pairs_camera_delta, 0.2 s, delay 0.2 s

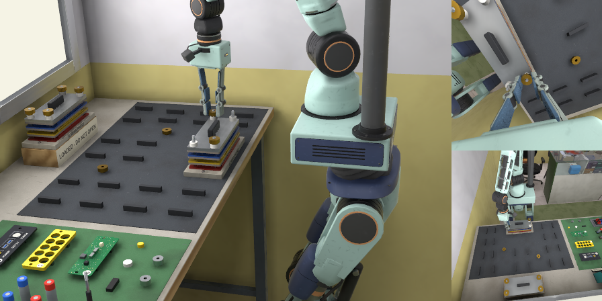R -34 -117 1884, 5 91 41, -89 -15 44, 25. Base. Camera 776, -5 -91 -41

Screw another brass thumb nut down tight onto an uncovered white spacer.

position x=+0 y=+0 z=+0 rotation rx=+2.4 ry=+46.4 rz=+21.0 grip=-9 | base forward=+0 left=+0 turn_left=+0.0
